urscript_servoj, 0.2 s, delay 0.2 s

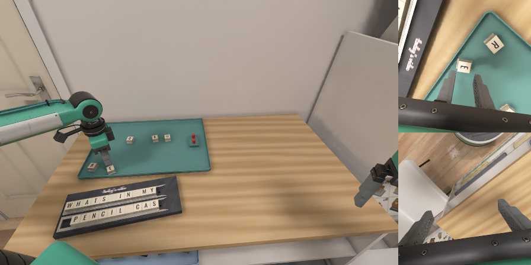R joints 107 52 -89 123 -73 97 -108, 454 -211 231, 0 0 -100, 0 100 0, 110. L joints 102 92 -107 113 87 -86 -13, 431 534 70, 0 1 -100, 57 82 0, 30. Torso joints 591. Base. Head 25 38. Camera 132 38 556, 72 33 -61, 42 -91 0
servoj([1.8750, 0.9128, -1.5457, 2.1451, -1.2690, 1.6902, -1.8881]) # right
rq_move(0) # right
servoj([1.7810, 1.6003, -1.8611, 1.9795, 1.5265, -1.4995, -0.2218]) # left
rq_move(186) # left
set_torso([0.591])
set_base([0.000, 0.000, 0.0000])
set_head([0.4353, 0.6553])

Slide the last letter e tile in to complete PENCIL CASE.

servoj([1.7287, 1.5862, -1.8904, 1.9711, 1.4978, -1.4226, -0.2126]) # left
set_head([0.4335, 0.6553])
